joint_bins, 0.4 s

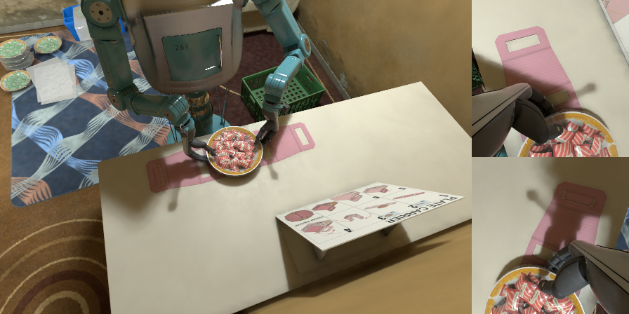R joints 16 11 -35 118 13 -92 151, 435 -41 43, 46 73 -50, 0 -57 -82, 19, tips 16 32 124, 21 65 125, 4 66 125. L joints 18 39 -34 123 34 -80 156, 435 155 40, 45 -73 -51, 0 -58 82, 17, tips 16 -29 124, 21 -61 126, 4 -62 126. Torso joints 310. Base. Camera 854 -125 852, -42 19 -89, 32 95 5

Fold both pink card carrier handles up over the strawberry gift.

128 128 128 128 128 128 128 68 128 126 128 128 129 128 128 128 128 128 128 128 128 128 128 128 110 127 134 128 128 119 128 128 120 128 128 128 128 128
